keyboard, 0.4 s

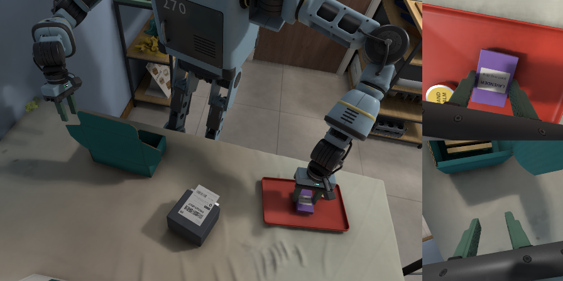R -436 732 695, 6 96 -27, -25 -25 -94, 40. L 361 829 454, -2 99 -13, -99 0 14, 51. Base. Camera 863, 5 77 64, 100 -7 0

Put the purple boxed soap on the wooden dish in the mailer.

L> a11 r58 w3 x10
